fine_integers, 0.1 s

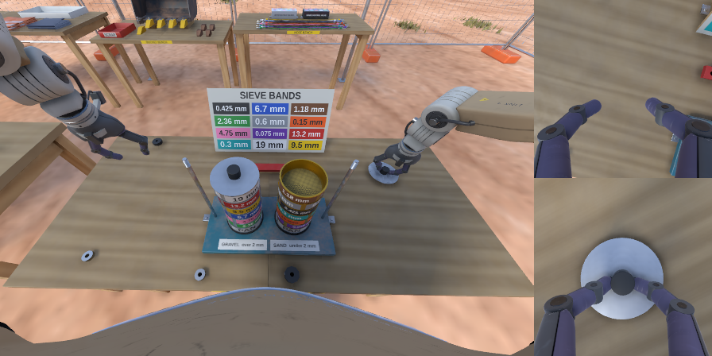R 526 -435 29, 23 -14 -96, -49 -87 1, 21, tips 0 -20 145, 0 18 146. L 437 382 192, 26 7 -96, 27 -96 0, 53, tips 0 35 146, 0 -34 147. Base. Camera 98 2 545, 59 1 -80, 2 -100 0
52584,-43451,2908,29369,-7748,3991,2096,0,-1957,14527,0,1799,14634,43716,38169,19176,-30509,-4133,-4133,5262,0,3515,14556,0,-3407,14700,0,0,0

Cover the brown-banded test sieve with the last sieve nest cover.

52428,-42852,4739,29375,-7754,3995,629,0,106,13626,0,-1273,13063,44215,36211,19094,-30254,-5999,-3238,5232,0,3492,14552,0,-3397,14707,8,14,1
